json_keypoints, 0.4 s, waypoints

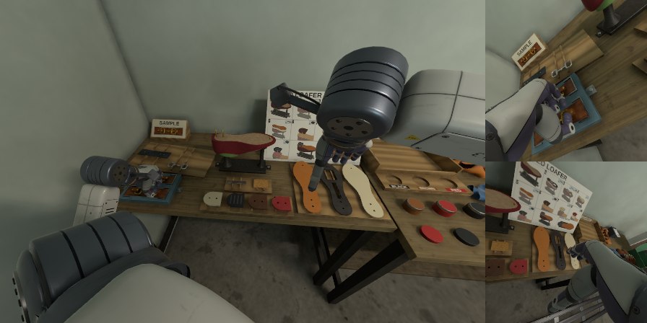R 443 83 263, 0 0 -100, 100 0 0, 96, tips 15 -12 123, 21 106 124, 4 106 125, -13 107 122, -28 104 102. L 247 541 39, 0 1 -100, -83 -56 0, 4, tips 17 -33 106, 18 -60 108, 7 -44 74, -10 -41 66, -22 -39 60. Base. Head 38 42. Camera 116 52 532, 59 46 -66, 61 -79 0
{"right": {"points": [443.3, 83.4, 382.6, 385.2, 83.4, 262.6, 501.2, 83.5, 262.6], "thumb": [14.9, -12.0, 123.1], "index": [21.1, 105.6, 124.2], "middle": [3.9, 106.3, 125.3], "ring": [-12.6, 106.7, 121.6], "little": [-28.2, 104.3, 102.2]}, "left": {"points": [247.6, 540.0, 159.1, 237.2, 534.1, 39.1, 256.9, 547.3, 39.1], "thumb": [17.3, -33.3, 106.5], "index": [18.0, -60.4, 108.5], "middle": [6.5, -43.6, 73.8], "ring": [-9.8, -40.6, 65.7], "little": [-21.5, -39.3, 59.8]}, "base": [0.0, 0.0, 0.000], "head": [0.662, 0.725]}

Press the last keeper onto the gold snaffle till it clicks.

{"left": {"points": [245.0, 543.5, 158.3, 236.2, 538.5, 38.3, 252.7, 549.8, 38.3], "thumb": [17.3, -35.8, 106.5], "index": [19.3, -51.6, 107.6], "middle": [6.5, -43.5, 73.1], "ring": [-9.8, -40.6, 65.8], "little": [-21.4, -39.3, 59.9]}, "base": [0.1, 0.0, 0.000]}
